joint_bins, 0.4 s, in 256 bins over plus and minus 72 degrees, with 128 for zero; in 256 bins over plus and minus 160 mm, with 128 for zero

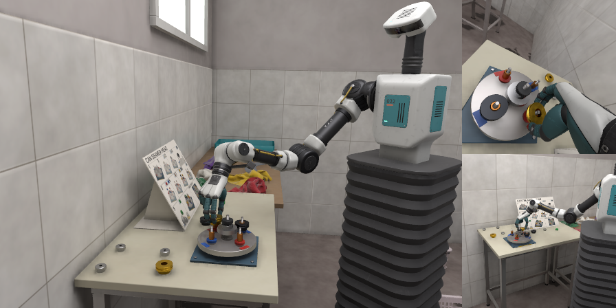R joints 36 15 69 32 -74 -31, 612 -303 942, 1 1 -100, 90 44 1, 40, tips 15 19 124, 24 74 125, 7 74 126, -10 42 56, -22 42 51. Torso joints 450. Base. Camera 1269 578 1379, -62 -76 -20, -78 63 2

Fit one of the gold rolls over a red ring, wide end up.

128 128 125 128 131 126 69 128 128 128 128 128 128 128 128 128 128 128 128 128 128 128 128 128 128 128
